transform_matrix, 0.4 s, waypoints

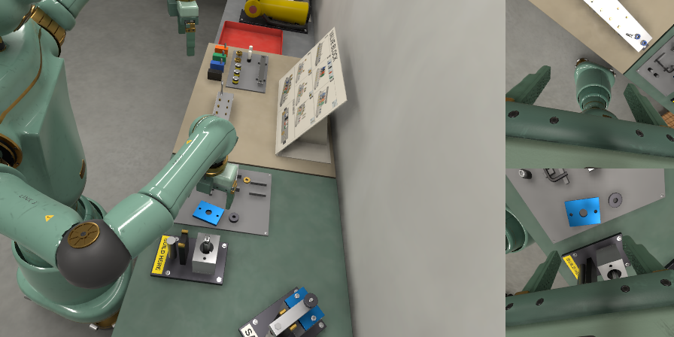R 499 -211 996, -1 -1 -100, 91 -41 -1, 92. L 466 240 1146, 0 0 -100, 17 -98 0, 110. Base. Camera 447 -652 1653, 20 61 -76, 98 -16 13
right matrix: 0.413 0.911 -0.010 0.499 0.911 -0.413 -0.009 -0.211 -0.012 -0.006 -1.000 0.996; gripper: 0.092
left matrix: 0.985 0.173 -0.001 0.466 0.173 -0.985 -0.002 0.240 -0.002 0.002 -1.000 1.146; gripper: 0.110
base: 0.000 0.000 0.000

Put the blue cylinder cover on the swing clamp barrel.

right matrix: 0.501 0.866 -0.007 0.502 0.866 -0.501 -0.002 -0.185 -0.005 -0.005 -1.000 0.909
left matrix: 0.985 0.173 -0.001 0.466 0.173 -0.985 -0.003 0.239 -0.002 0.003 -1.000 1.146
base: 0.000 0.000 0.001
